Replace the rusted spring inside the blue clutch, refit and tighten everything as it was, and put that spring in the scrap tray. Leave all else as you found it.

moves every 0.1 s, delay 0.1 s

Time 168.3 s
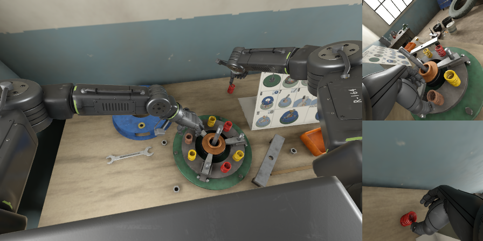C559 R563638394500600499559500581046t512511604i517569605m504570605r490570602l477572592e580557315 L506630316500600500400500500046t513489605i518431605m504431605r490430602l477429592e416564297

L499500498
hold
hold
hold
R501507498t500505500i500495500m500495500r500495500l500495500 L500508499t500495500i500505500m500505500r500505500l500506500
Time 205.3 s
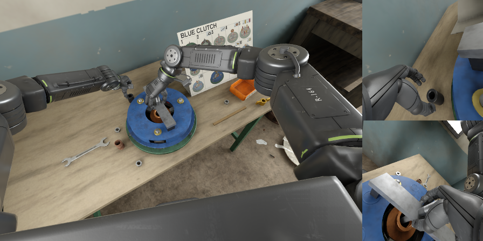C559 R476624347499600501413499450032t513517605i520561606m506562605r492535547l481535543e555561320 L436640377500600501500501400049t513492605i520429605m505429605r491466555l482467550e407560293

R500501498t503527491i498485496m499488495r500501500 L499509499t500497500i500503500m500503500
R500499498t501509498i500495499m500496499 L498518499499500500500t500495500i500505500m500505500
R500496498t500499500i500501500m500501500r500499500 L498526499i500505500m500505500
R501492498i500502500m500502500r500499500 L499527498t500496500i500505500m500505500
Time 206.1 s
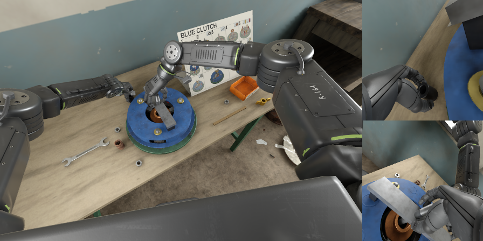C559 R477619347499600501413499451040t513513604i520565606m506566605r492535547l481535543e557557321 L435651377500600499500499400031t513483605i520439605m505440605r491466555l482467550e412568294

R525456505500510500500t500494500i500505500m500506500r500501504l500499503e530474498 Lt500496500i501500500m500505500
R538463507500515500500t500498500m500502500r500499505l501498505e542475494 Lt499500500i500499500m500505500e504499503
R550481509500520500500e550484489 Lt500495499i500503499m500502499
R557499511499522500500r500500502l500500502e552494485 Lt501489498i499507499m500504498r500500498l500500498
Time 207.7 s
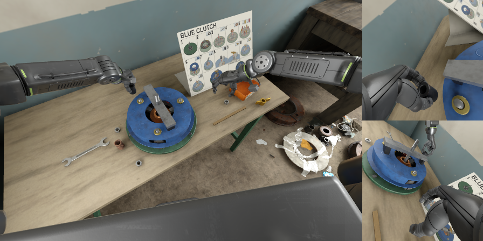C558 R548625363499600501412499548050t513508604i520570606m506571605r492534555l483533550e608551296 L446622369500600500495500400025t513480604i520442606m505444605r492466548l482466544e401548291

R560519512500524500500 L536457471499506500500e498474497
R559519512500524499500 L540462468500507500500e501479499
R558520511500524499500 L543466466500507500500e506480502
R558519512500524499500 L543469466499507500500e508481503
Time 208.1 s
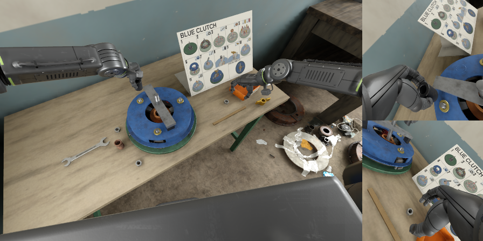C558 R568632367500600501429499570050t513508604i520570606m506571605r492534555l483533550e612553291 L459608359500600501487501401025t513480604i520442606m505444605r492465548l482465543e401540290

R559519512500524500500 L540474468499506500500e509484504
R559519512500524500500 L536481471499506499500e510489505
R555518511500523499500 L530488475499505499500e509494505
R549516510500521499500 L523495480500504499500e509496505
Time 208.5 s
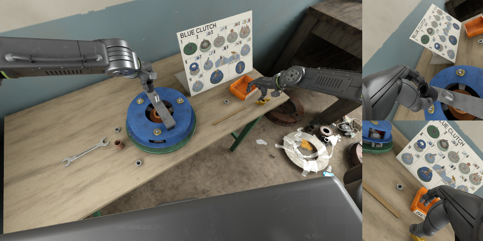C558 R588639371499600500451500587050t513508604i520570606m506571605r492534555l483533550e612556290 L472601350500600500481500402025t513480604i520442606m505444605r492465548l482465543e403535291

R539513508500517499500 L513498487e507499504
R530510506501513499500 L506499493500501500500
R518505503501508499500
hold
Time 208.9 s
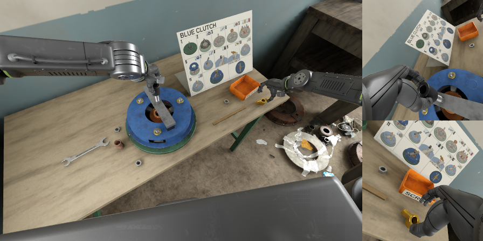C558 R600643374500600500467500594050t513508604i520570606m506571605r492534555l483533550e612559290 L476601347500600500479500402025t513480604i520442606m505444605r492465548l482465543e405535292

hold
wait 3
L499499499
R498498499 L498500500
R497498499
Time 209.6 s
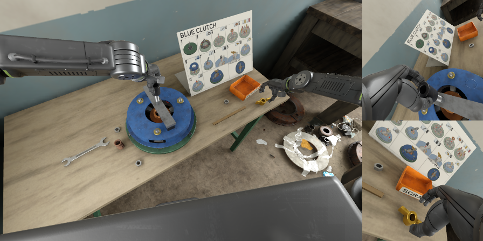C558 R601643374500600501468500595050t513508604i520570606m506571605r492534555l483533550e612559290 L476601347500600500479500402025t513480604i520442606m505444605r492465548l482465543e405535292

hold
hold
hold
L499500499
L499502499
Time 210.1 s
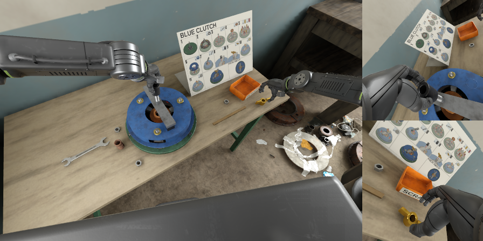C558 R600643374500600501468500595050t513508604i520570606m506571605r492534555l483533550e611558290 L475601347500600500479500402025t513480604i520442606m505444605r492465548l482465543e405535292

L499506499
L499510499
L499514499
L499518499
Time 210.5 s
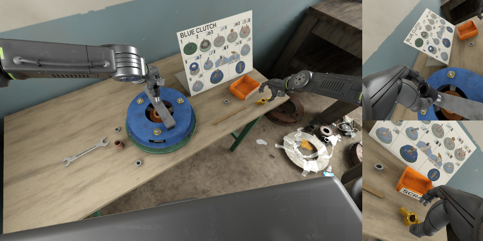C558 R600643374500600501468500595050t513508604i520570606m506571605r492534555l483533550e611558290 L475604347500600500479500402025t513480604i520442606m505444605r492465548l482465543e405537292

L499523498
L499526498
L499525498
L500520498e505510504
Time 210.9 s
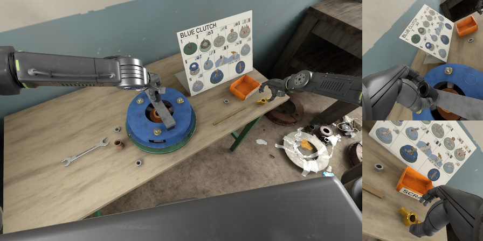C558 R600643374500600501468500595050t513508604i520570606m506571605r492534555l483533550e612558290 L475613347500600500479500402025t513480604i520442606m505444605r492465548l482465543e406542293

L500514498e504507503
L500508499
L500504499
hold
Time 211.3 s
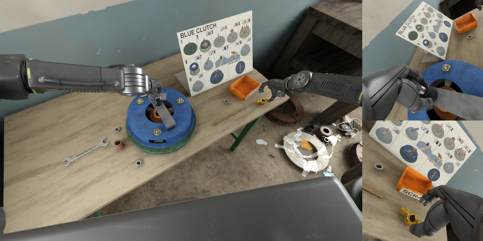C558 R600643374500600501468500595050t513508604i520570606m506571605r492534555l483533550e612559290 L475617347500600500479500402025t512480604i520442606m505444605r492465548l482465543e406544294

hold
hold
R502507499500499500500t500506500i500496500m500495500 Lt501493499i500504499m500503499
R504516499499498501500 L499498498t501500500i500499500m500501500
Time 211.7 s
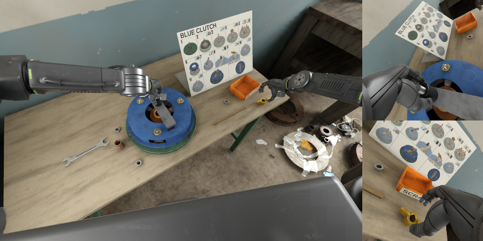C558 R601644374500600501468500595048t513509604i520570606m506570605r492534555l483533550e611559290 L475617347500600500479500402025t512481604i520442606m505443606r492465548l482465543e406545294

R503524499i500496500m500495500 L499494498t500501500m500499500
R501524499t500504500i500494500m500495500 L500489498t500501500i500498500m500498500
R500519498t500504500m500495500 L500481499t500502500i500498500m500498500
R500511498t500504500i500494500m500495500 L497475499t500502500i500497500m500497500
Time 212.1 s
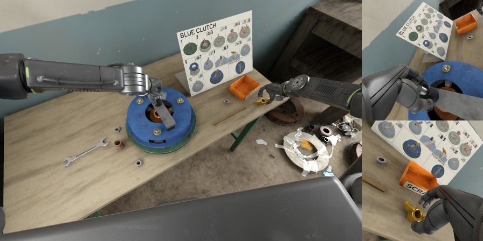C558 R601652374499600499466500594035t513515604i520563606m505563605r492534555l483533550e608566292 L475614347500600500479500402030t512483605i520440606m505441606r492465548l482465543e406543294

Rt500504500i500493500m500495500 L485473501500501500500t500508500i500492500m500491500r500501502l500500501
Rt500504500i500493500m500495500 L470476503500502500500t500506500r500501505l500501504e480484484
R498499499t500504500i500493499m500495500 L453492506500503500500e473492479
Rt500501500i500499499m500495500 L443508507500503500500l500501502
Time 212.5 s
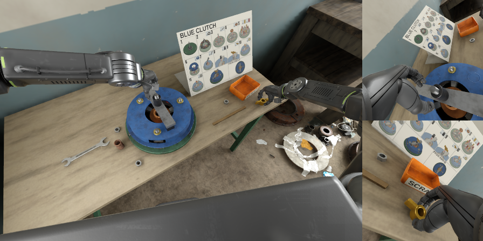C558 R601653374499600500466500594026t513518604i520556606m505557605r492534555l483533550e608567292 L468606349500600500477500403044t512489605i520433606m506433606r492466552l482466546e400538289

Ri499497500m500499500 L441520507500503500500r500500502l500500501
Rt500507499i499495499m500498499r500500499 L445522506500503500500l500500501
R499497499t501513497i499492498m500496498r500500497l500500498 L454519505r500500502
R500494499t502517496i499491497m499494497 L465514504500502500500r500500502l501501503
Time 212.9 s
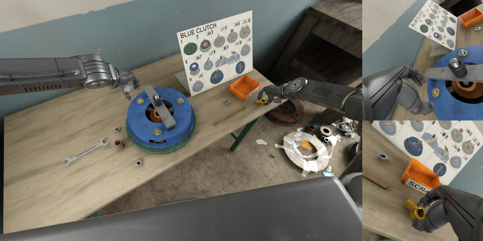C558 R602653374500600500466500594024t512518604i520555606m506556605r492534554l482533549e608567292 L449613351500600500474500404045t512490605i520432606m506432606r492466554l481467548e391542281

R500490499l500500498 L478509502
R498485498t502516496i499491497m500493497r500500498l500500498
R487479496500498500500m500494498r500500498
R473473493500496500500r500500498l500500498
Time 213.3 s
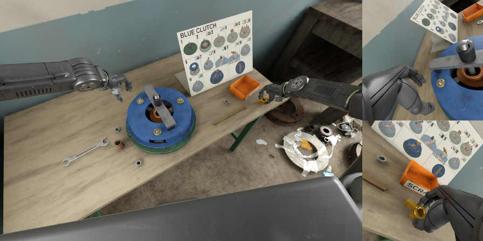C558 R601649374500600500466500594023t512519604i521555605m505555605r492534551l482533546e610564291 L444616352500600500472500404045t512490605i520432606m506432606r492466555l482468550e389543279

R457471490500493500500e505470502
R445472487500491500500i498491498r500500498l500501498e503471502 Le502497502
R438474485500490500500e501480503
R435474484500490500500e500486502
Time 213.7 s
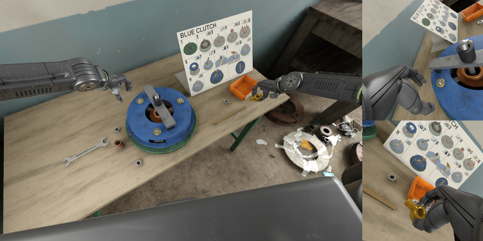C558 R585641371500600500458500591023t513519604i520555606m505555605r492534549l482534544e612554291 L444616352500600500473500404045t512490605i520432606m506432606r492466555l482468550e389542279

R435474484500490500500r500501498l500501499
R435474485500490500500
R436475485500490500500
R435475485500489500500
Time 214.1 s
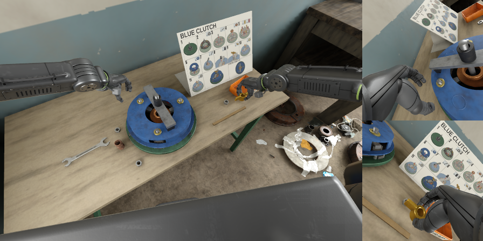C558 R563633366500600500447500585023t513519604i520555606m505555605r492535548l482535543e611551293 L444616352500600500473500404045t512490605i520432606m506432606r492466555l482468550e389542279

R436475485500489501500i499490497r499501499l500500499
R436476484500489501500e484492519
R436476484500490501500e481492520
R436475484500490500500e476489524
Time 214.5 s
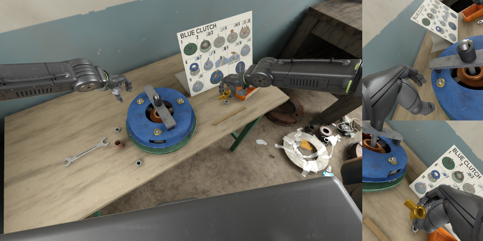C558 R541625361500600500437500578023t513519604i521555606m505555605r491535547l482535542e606549298 L444616352500600500473500404045t512490605i520432606m506432606r492466555l482468550e389542279

R436475485500490500500
R436475485500490500500
R437476485500490500500
R437476485500490501500
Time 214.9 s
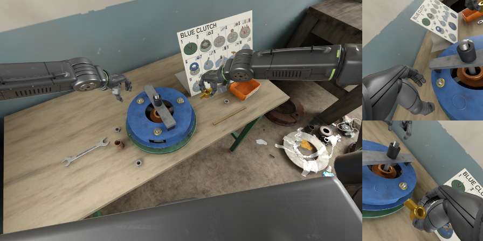C558 R520617357501600500429500570023t513519604i521555606m505555605r491535547l482535542e598545306 L444616352500600500473500404045t512490605i520432606m506432606r492466555l482468550e389542279

R437475485500489501500e461489525
R437475484500489501500e458488524
R437475485500490500500e457487522
R438477485500490500500e454488520
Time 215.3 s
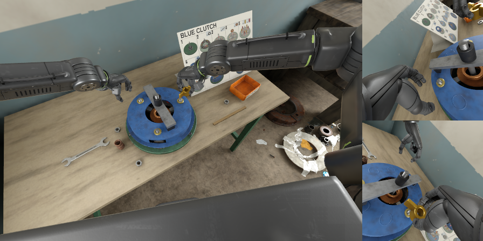C558 R499609352500600500420500560023t513519604i521555606m505555605r491535547l482535542e585542314 L444616352500600500473500404045t512490605i520432606m506432606r492466555l482468550e389542279

R443479486500491500500
R450483487500492501500
R460488490500493501500
R469493491500495501500
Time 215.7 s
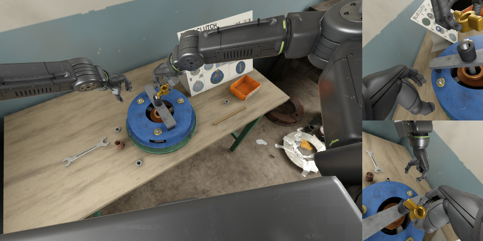C558 R481603348500600500415500552023t513519604i521555606m505555605r491535547l482535542e571539319 L444616352500600500473500404045t512490605i520432606m506432606r492466555l482468550e390542279

R482497495
R491498496
R498499498500499500500
hold
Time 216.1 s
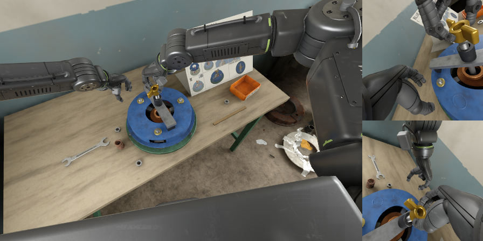C558 R476602347500600500413500550023t513519604i521555606m505555605r491535547l482535542e567539320 L444616352500600500473500404045t512490605i520432606m506432606r492466555l482468550e390542279

hold
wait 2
R502499499
R503499499 L502499499
R503499499
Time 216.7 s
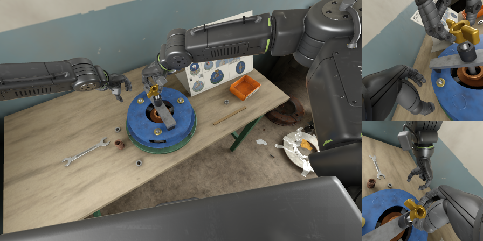C558 R476602347500600500413500550023t513519604i521555606m505555605r491535547l482535542e567539320 L444616352500600500473500404045t512490605i520432606m506432606r492466555l482468550e390542279

hold
hold
R501499499
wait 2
R501501499501502501500
R501504500501503501500
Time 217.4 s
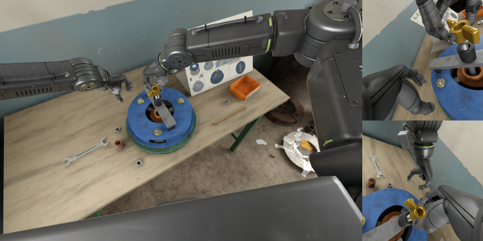C558 R476602347500600500413500550023t513519604i521555606m505555605r491535547l482535542e568539320 L444616352500600500473500404045t512490605i520432606m506432606r492466555l482468550e390542279

R501507500
R501509500500502500500e497503501
R500510499
R500509499
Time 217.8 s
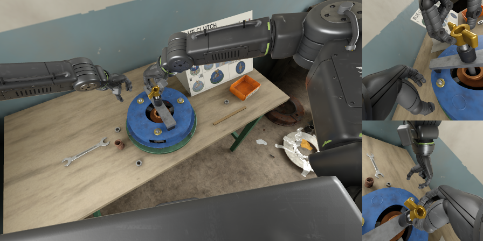C558 R476605347500600500415500552023t513519604i521555606m505555605r491535547l482535542e567540320 L444616352500600500473500404045t512490605i520432606m506432606r492466555l482468550e390542279

hold
hold
hold
Rt502512497i498492498m500496499 L492499497
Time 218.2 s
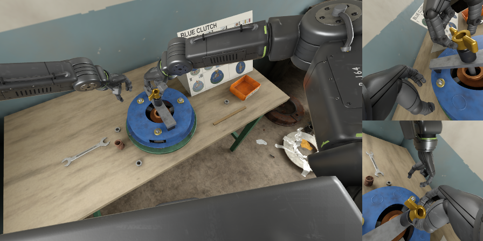C558 R476607348500600500415500552023t513519604i521555606m505555605r491535547l482535542e567541320 L444616352500600500473500404045t512490605i520432606m506432606r492466555l482468550e390542279

R501499498500499500500t501504499i499497499m500499499 L481499495
R500499497500496500500t500499500i500501500m500501500 L469499494
R499499496500492500500t500499500m500501500 L462499493
R498499496500489500500t500498500i500501500m500501500 L460499493e485496479
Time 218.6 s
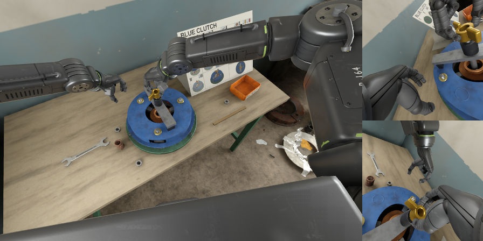C558 R476607347500600500413500549026t512518604i520557606m505557605r491535547l482535542e567541320 L436616351500600500472500404045t512490605i520432606m506432606r492466555l482468550e385542274

R497499495500488500500t500498500i500502500m500502500 L462499493
R495499495500487500500t500495500i500507500m500507500r500500501l500500501 L469499494
R494499493500487500500t500488500i500513500m500512500r500498503l501498502 L476499495
R493499493500487500500t500486500i500516499m500516500r500499505l500499503 L486499497
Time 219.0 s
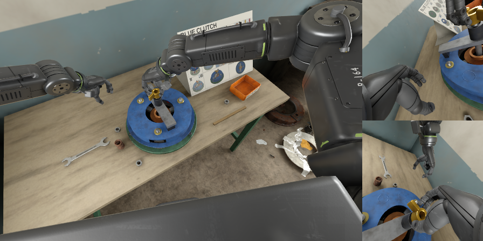C558 R474607346500600500407500536039t512512604i520564606m505564605r491535548l482534543e566542320 L424615349500600500472500404045t512490605i520432606m506432606r492466555l482468550e381541268

R491498492500488500500t500484500i500517499m500517500r500499503l501499505 L493499498
R481498489500492500500i500512500m500513500r500500502l500499504e482500503
R469499487t500495500m500507500r500501503l500499503
R462499498r500501503l500499502
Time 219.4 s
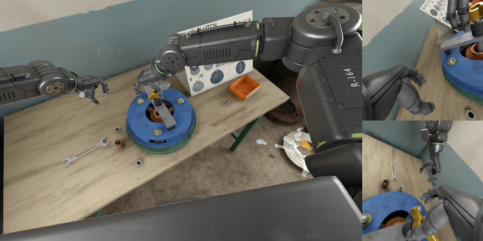C558 R468606343500600500403500525072t512496604i521581606m505581606r491534552l482533548e561542321 L422615349500600500472500404045t512490605i520432606m506432606r492466555l482468550e380541267

R463500514i499500500l501500501
R477500531l501500501
R494500539r500499501 L501500499
R517500536t499504501
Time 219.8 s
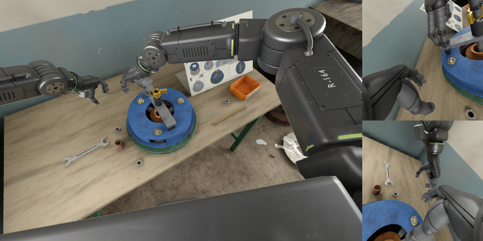C558 R459607351501600499403501525074t514494604i520581606m505582606r492535554l482533550e551546322 L422615349500600500472500404045t512490605i520432606m506432606r492466555l482468550e381541267

R534500525e521507500
R542500504t496503500r500500501e534497498
R541500485
R526500467t496497499
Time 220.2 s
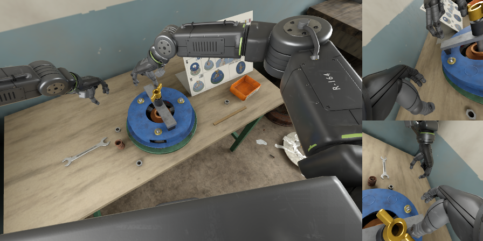C559 R470607355500600500403500525065t513503605i520581606m505582606r492534555l482532550e560546321 L422616348500600500472500404045t512490605i520432606m506432606r492466555l482468550e381541267

R508499458t498494499
R485499460t500494499
R469500472t503494499
R461500493
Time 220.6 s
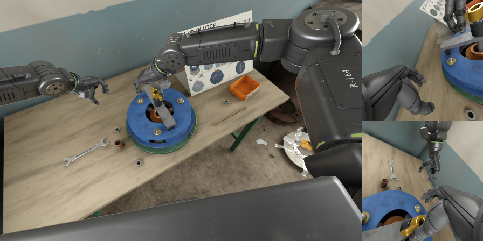C558 R468607343500600500403500525073t508495604i520581606m505582606r492534556l482533550e561543321 L422615348500600500472500404045t512490605i520432606m506432606r492466555l482468550e380541267

R462500512t505499500e460506503
R476500530t504502501
R494500539t503504501
R517499536
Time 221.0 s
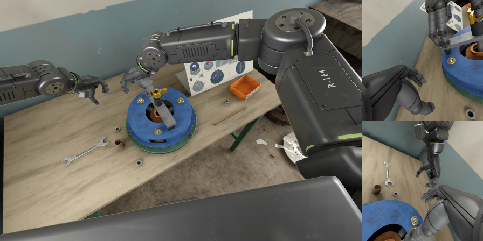C558 R459607350501600499403501525076t516493604i520581606m505582606r492534556l482533550e551546322 L422615349500600500472500404045t512490605i520432606m506432606r492466555l482468550e381541267

R533500525t498505501
R542500505t495504501
R541500486t494501500e540495496
R527500468t495498499e531489496
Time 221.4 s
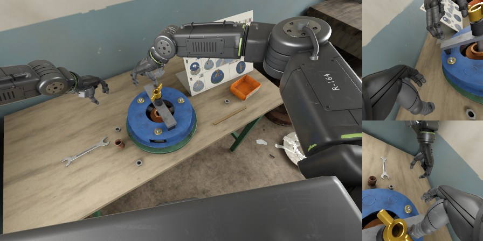C559 R470607355500600500403500525066t514503605i520581606m505582606r492534556l482533550e560547321 L422615348500600500472500404045t512490605i520432606m506432606r492466555l482468550e381541267

R509500458t497495499e517487497
R486500460t499494499e492491501 L501499498
R469499471t502494499e476496503
R461500492t504497500e463501504
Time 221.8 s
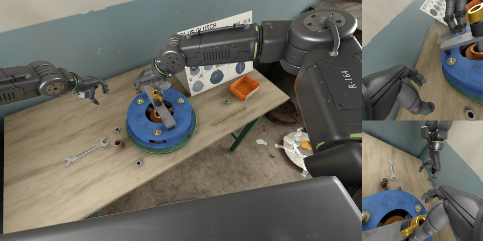C558 R468608343500600500403500525073t508495604i520581606m505582606r492534556l482533550e561544321 L422616348500600500472500404045t512490605i520432606m506432606r492466555l482468550e380541267

R462500512t505500500
R476500530t504502501
R493499539t503504501
R516500536t501505501
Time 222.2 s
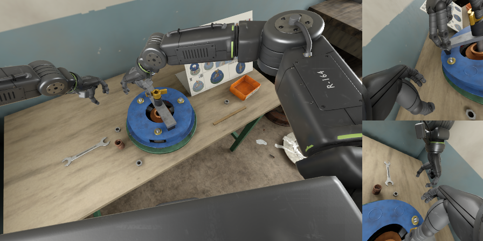C558 R459608350501600499403501525076t516493604i520581606m505582606r492534556l482533550e551547322 L422616349500600500473500404045t512490605i520432606m506432606r492466555l482468550e381541267

R533500526t498506501
R542500505t496504501e534500499
R541500486t494501500e540493496
R527500467t495498500e531487496
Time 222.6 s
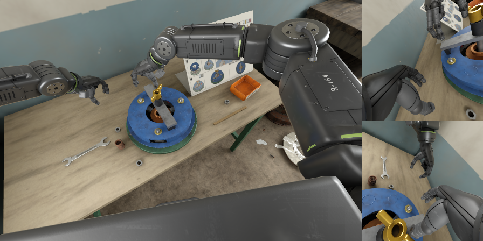C559 R470608355500600500403500525066t514503605i520581606m505582606r492534556l482533550e560548321 L422616348500600500472500404045t512490605i520432606m506432606r492466555l482468550e381541267

R510500458t497494499
R487500460t499494499
R470500471t502494499
R460499493t504497500
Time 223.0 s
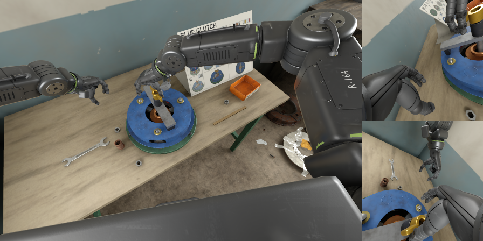C558 R468608343500600500403500525073t508496604i520581606m505582606r492534556l482533550e561544321 L422615348500600500472500404045t512490605i520432606m506432606r492466555l482468550e380541267

R461499512
R475500530t504502501
R494500538t503505501
R517500536e503511500
